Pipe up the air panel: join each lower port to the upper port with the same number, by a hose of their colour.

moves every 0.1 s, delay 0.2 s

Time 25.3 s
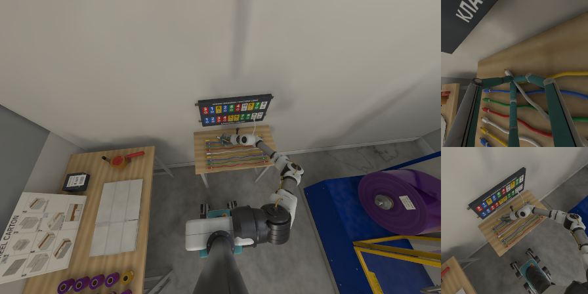C564 R503783404439568541556574462003t500490700i507500696m493500697e599709306

hold
Rt500508498
Rt500507497
Rt500506497
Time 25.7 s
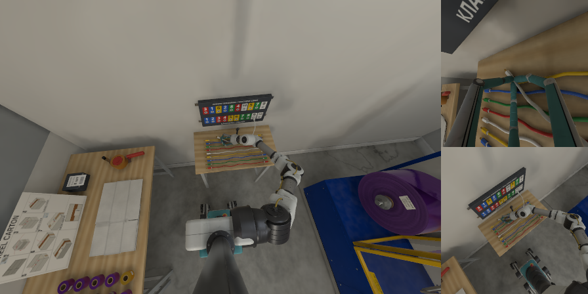C564 R503783405439568541556574462002t500492700i507502696m493502697e599710306

hold
Rt500506497
R500495498
R502486497
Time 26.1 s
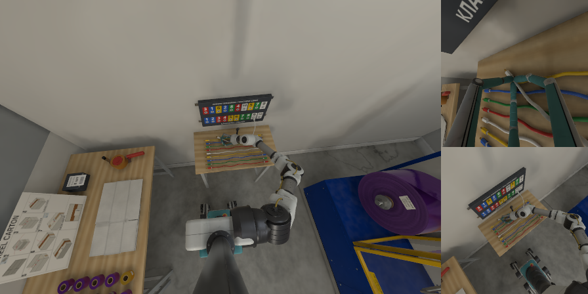C564 R504783404439568541556574462003t500491699i507501696m493501696e599710306

R505477496t500508498
R507470496t500505500
R506472496t500502500
R504481497t500501500
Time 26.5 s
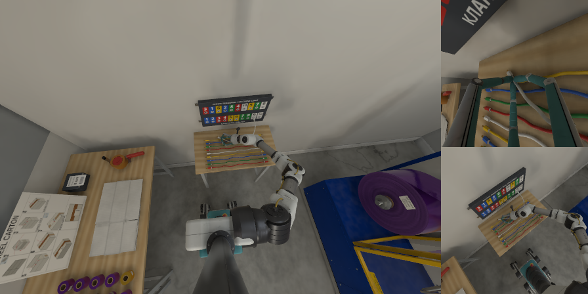C564 R504780404439568541556573462003t500491699i507500695m493501696e601708306

R501490497
Rt500501500
hold
hold
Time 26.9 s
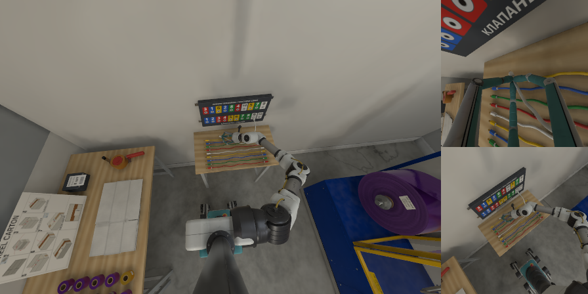C564 R506773403439568541556573462003t500490700i507500695m493500696e605704306

R500493491500502501500
R502486482501504502500
R507475470502507505500
R514467463503508508500
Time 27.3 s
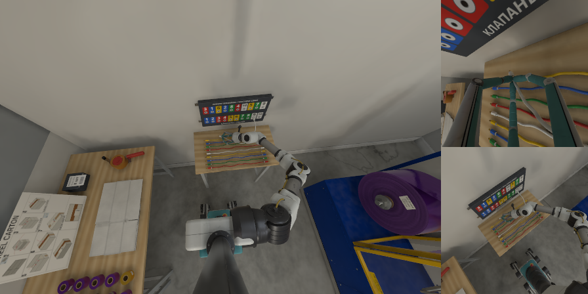C564 R506773403439568541556574462004t500490700i507500695m493500696e605704305

R523463464502507511500
R531463471502505512500
R534467480502504512500
R535470487503503511500
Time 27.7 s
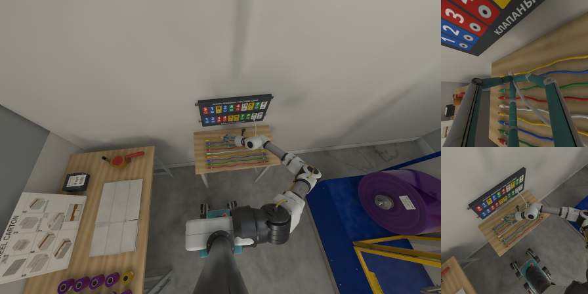C564 R512762392437561548545579459004t500490700i507500695m493500696e620697294

R535473491504503509500
R537472493506504508500
R541470493508507506500
R546467493510510505500
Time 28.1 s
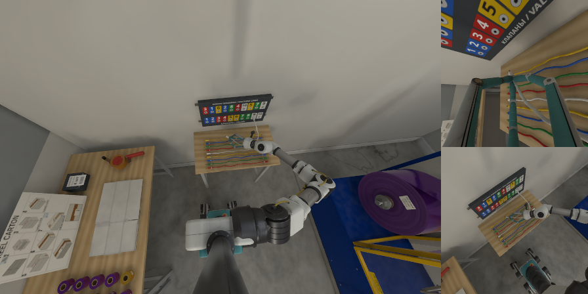C564 R522753388433553552535585460004t500490700i507500695m493500696e626695284

R551464493512514502500
R552464494512518500500
R547466496510519498500
R541468498507520497500
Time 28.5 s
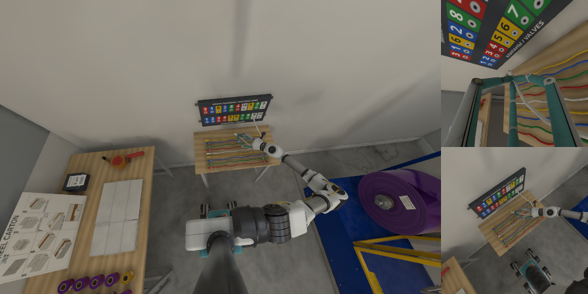C564 R537743387436543563526590465004t500490700i507499695m493499696e633691270

R537469500504520498500
R538469501503521498500
R544467503501523500500
R550464507501524501500
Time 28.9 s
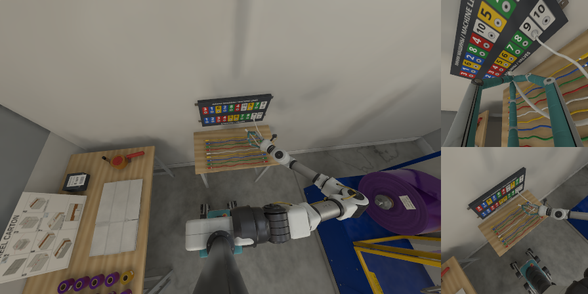C564 R553732387452538579522593469004t500490700i507499695m493500696e640674264

R552463519502524503500
R547466531504522503500
R530477543505516503500
R512488550504511502500
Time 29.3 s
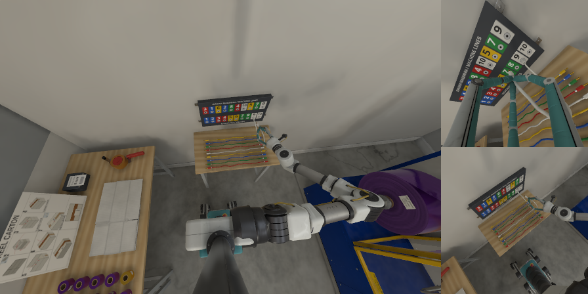C564 R571721391474536589512593466004t500490700i507499695m493500696e642663260

R498497551503506502500
R493498546502504501500
R494499532
hold
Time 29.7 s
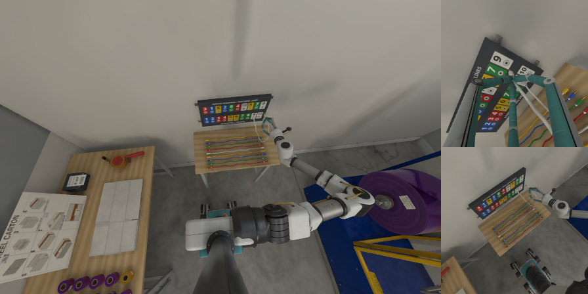C564 R579716406487532594504595468004t500489700i507499695m493499696e639673266

R498498505
hold
hold
hold
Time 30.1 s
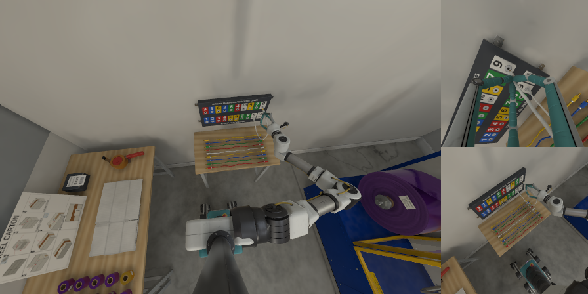C564 R578716414488531594504595469004t500490700i507499695m493499696e637680272

R498498500
hold
hold
hold
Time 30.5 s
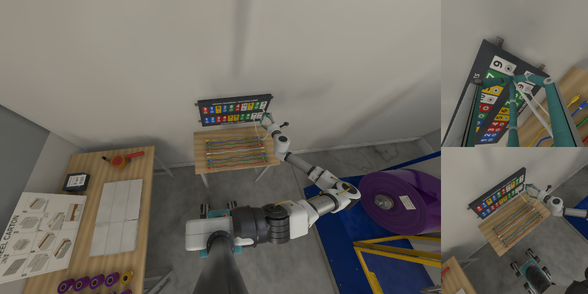C564 R578716414488531594503595469004t500490700i507499695m493499696e636680272

hold
R498496502
R497494506
R498495507
R499498506
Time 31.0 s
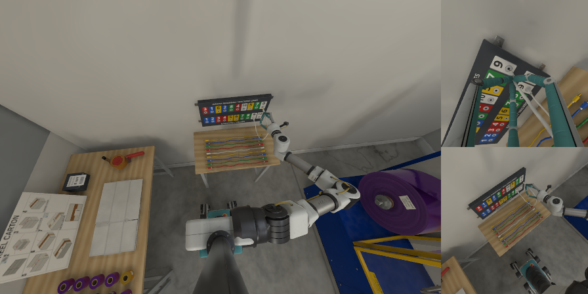C564 R578715415488531594503595469004t500490700i507499695m493499696e636680272

R500501503
R500502502
R500502502
R500502503
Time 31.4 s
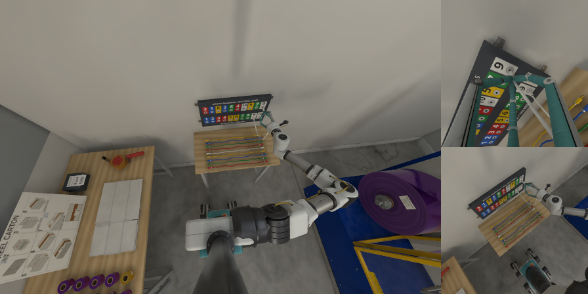C564 R578715417488531594503595469004t500490700i507499695m493499696e635681274

R500501504
R499500505
R498499504
Rt500503499
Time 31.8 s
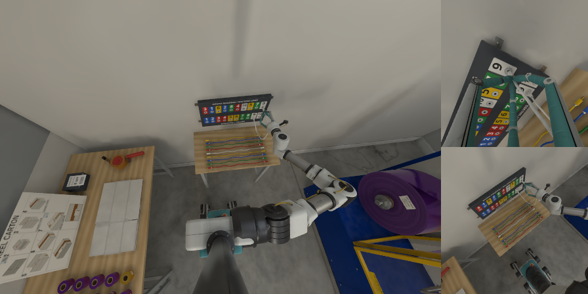C564 R579716418488531594503595469004t500489700i507499695m493499696e635682274

Rt500504499
Rt500506499
Rt500507499
Rt500508498
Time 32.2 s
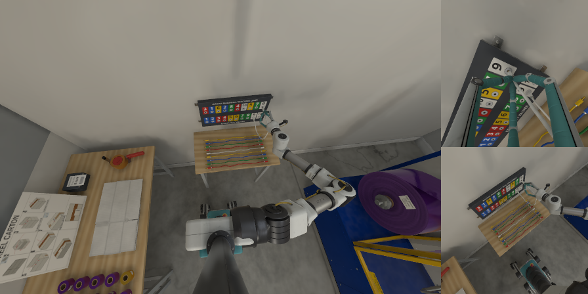C564 R578717419488531594503595469003t500490700i507500695m493500696e635683275

Rt500509498
Rt500509497
R499498502503500500500
R498498503509500501500t500508496
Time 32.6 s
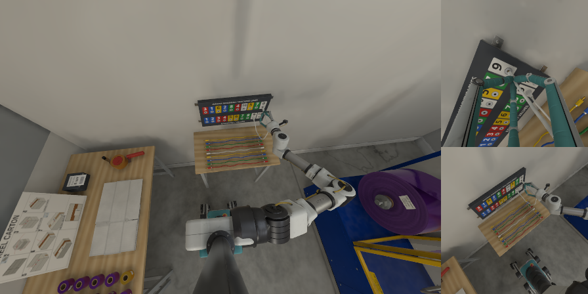C564 R578717419488531594503595469002t500492700i507501695m493501696e635683275

R497500504515500502500
R496501505519500502500t500507496
R497503507518500502500t500506497
R498502511513500501500t500502500
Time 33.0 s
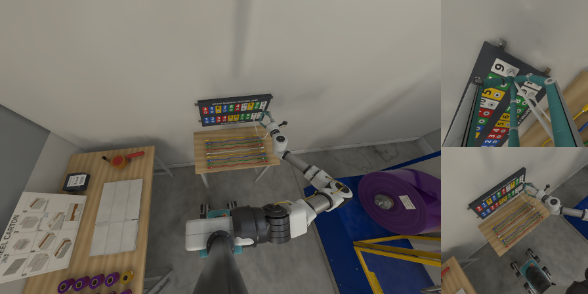C564 R578716420488521597502598479002t500492699i507501695m493501695e634687275

R498500513t500500501
R498498516
R498497517
R499497515t500503500
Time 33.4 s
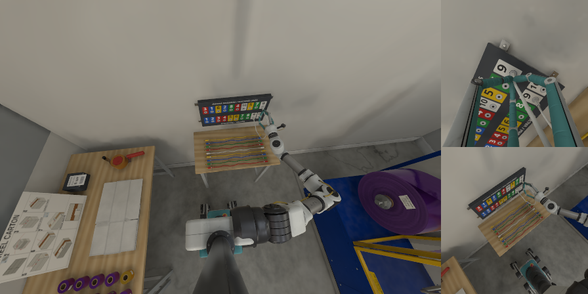C564 R577716423487508599501600492003t500490699i507499694m493499694e629699273

R498498514t500506499
Rt500509499
Rt500511498m522497493
Rt500511496m519497494
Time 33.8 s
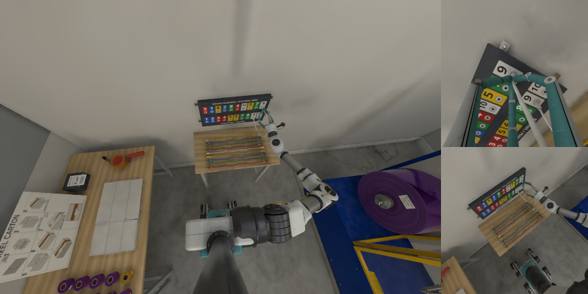C563 R578716425487507599501600493004t500490700i506497692m493497693e627701275

Rt500510495m524496492
Rt500510494i476497492m525497491
Rt500509494m521496493
R499500503m517497495
R499500497t500509497m516497496
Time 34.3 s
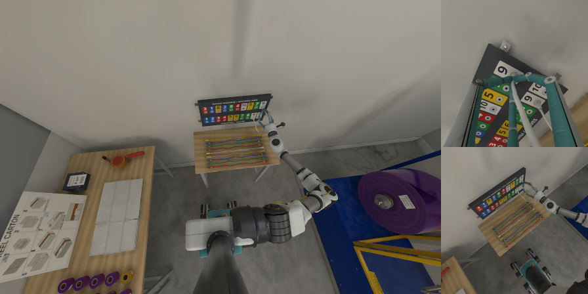C563 R578715426488507599501600493002t500492699i507497692m494497692e627701276

R500499493t500509498
R500499492t500508500
Rt500503500
Rt500501500
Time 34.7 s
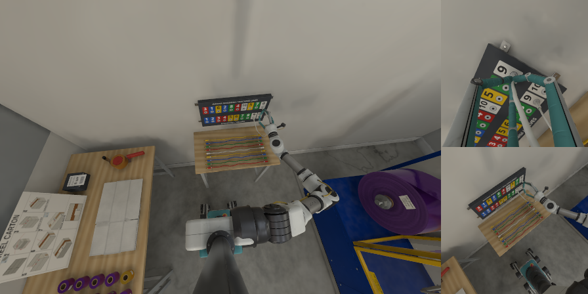C564 R578716423488507599501600493002t500491699i506498693m493497693e628700273

hold
R499498497t500501499
hold
hold
Rt500493500i510512506m493512506
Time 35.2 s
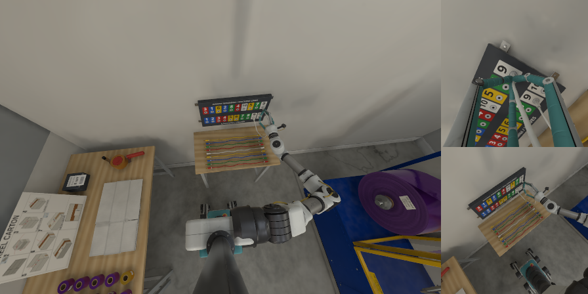C564 R578716422488507599501600493003t500490700i505497695m493498694e629700271

R499497494t500491499i513515506m491515506
R501493480t500494500i513515506m490515506
R503489464t500499500i505504501m496503501
R506485445499499499500t500501500i498498499m501497499
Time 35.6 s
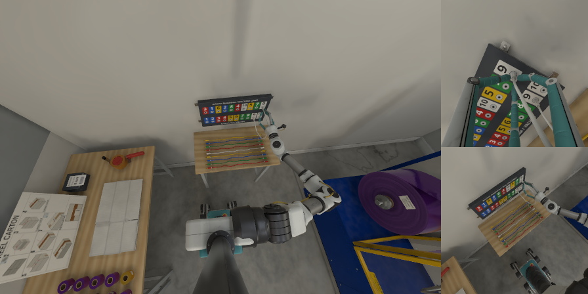C564 R578716421488507599501600493023t500482699i515510700m486510700e629699271

R507485435499498499500i497496499
R506487437498496498500i498497499m502498499
R503490443498496498500
R501491448498495498500m500499500
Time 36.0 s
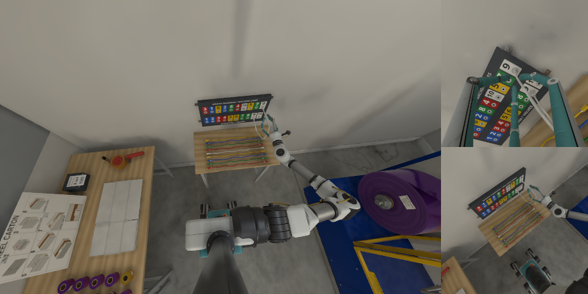C564 R581712404487509599502600492023t500483699i516509700m485510700e637686262

R498494448498493498500e500395510
R485502449496487494500e494412510
R471511452495482490500e492440508
R454520467496477486500
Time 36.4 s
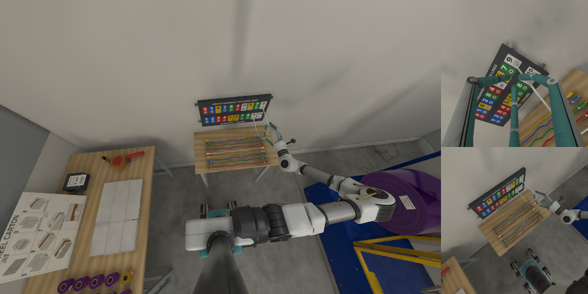C564 R581710386481511598505599489022t500483699i515508699m485509699e642653260

R444528483498476485500
R442529498502478487500
R446528505504483490500
R449526509506487494500
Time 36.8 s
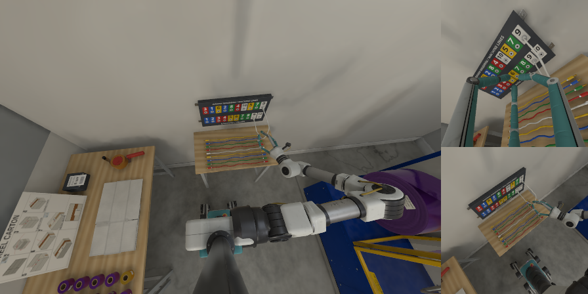C564 R566718376460519590522597489022t500483699i515508699m485508699e641643262

R449526512506490497500
R444528516505493501500
R437531519503494504500
R430533521497494505500
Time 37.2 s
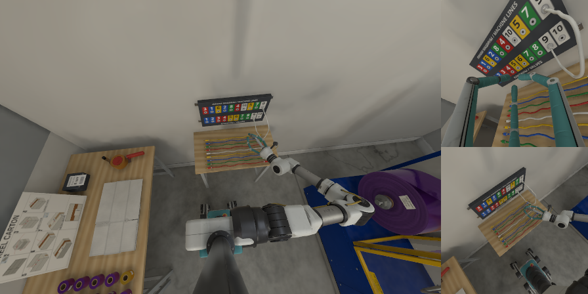C564 R548727379448517584529596499022t500483699i515508699m485508699e640676257

R428532521492493503500
R435528520488491499500
R445523517486489496500
R457517514486488493500e495467565
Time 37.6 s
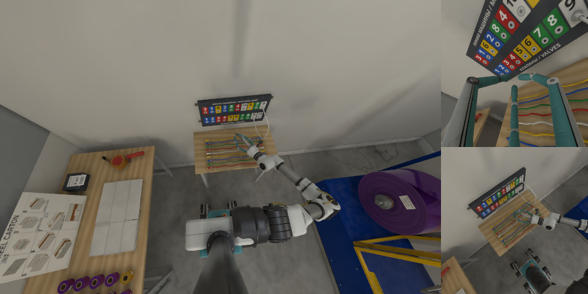C564 R527738386442517580525597498022t500483699i515508699m485508699e628705262

R469514511486489492500e498462557
R475512508487490491500e494476542
R475509508488489491500e487492532
R469511509487486489500
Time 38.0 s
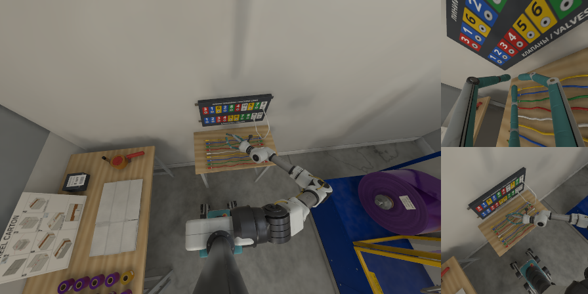C564 R513747390434532568532594487022t500483699i515508699m485508699e624702281

R465515512486484488500
R462518515485482486500
R460524516485481486500
R458531518486481487500
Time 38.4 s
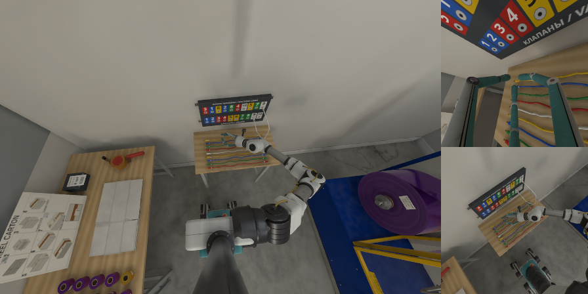C564 R504752393430549552545587479022t500483699i515508699m485508699e618700293

R458539519488483489500
R462545517492488492500
R470543514495492494500
R481530508
